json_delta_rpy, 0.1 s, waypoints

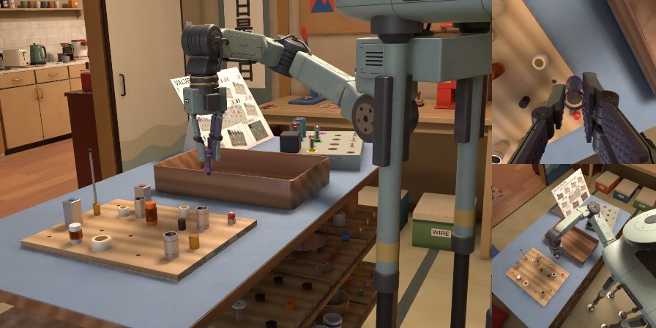R 462 323 153, 1 1 -100, -19 -98 -1, 17. Base. Camera -557 1004 439, 77 -59 -25, -62 -78 -4

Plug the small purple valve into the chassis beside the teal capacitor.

{"arm": {"position": {"x": 42.8, "y": -94.3, "z": 12.2}, "rotation": {"roll": -0.5, "pitch": 0.3, "yaw": -1.8}, "grip": 0.00}, "base": {"forward": 0.3, "left": 0.5, "turn_left": 0.0}}
